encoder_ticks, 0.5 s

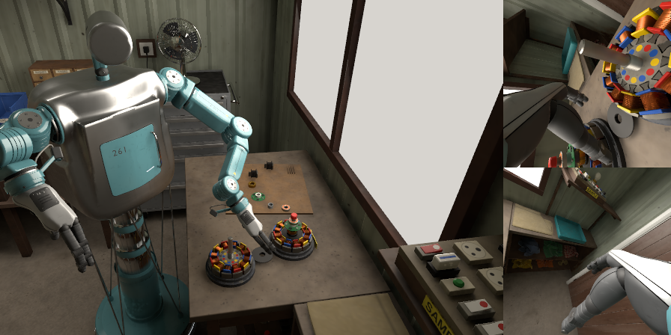R joints 59 65 -20 115 69 -99 31, 451 -375 437, 0 0 -100, 100 0 0, 96, tips 15 -12 123, 21 106 124, 4 106 125. L joints 51 33 -81 95 6 -70 42, 520 190 85, 21 47 -86, -92 40 0, 96, tips 15 10 124, 24 -104 125, 6 -104 126. Torso joints 408. Base. Camera 1038 -567 960, -51 67 -54, 79 62 2
2718,2792,1817,3354,2829,918,2404,96,15,-12,123,21,106,124,4,106,125,2631,2422,1130,3125,2112,1249,2524,96,15,10,124,24,-104,125,6,-104,126,408,0,0,2048

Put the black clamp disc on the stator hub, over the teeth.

2718,2792,1816,3354,2829,918,2404,96,15,-12,123,21,106,124,4,106,125,2631,2422,1131,3125,2113,1249,2525,70,15,12,124,16,-105,124,6,-43,77,408,0,0,2048
